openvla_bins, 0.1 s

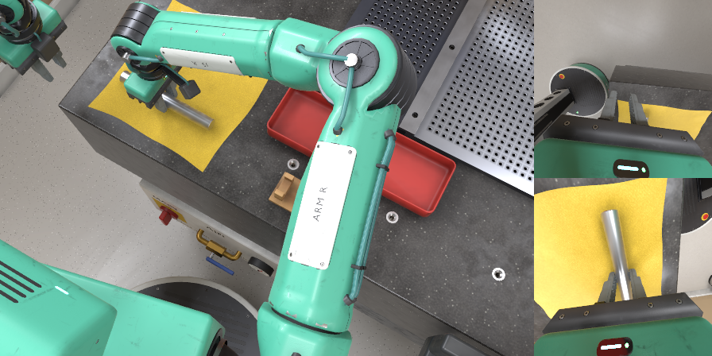R -189 -148 1023, 1 33 94, -51 81 -28, 25. L -382 -196 976, 1 33 94, 56 -78 26, 24. Camera 1788, -1 -33 -94

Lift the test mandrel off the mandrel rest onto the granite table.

128 128 130 128 128 128 0 128 128 128 128 128 128 55
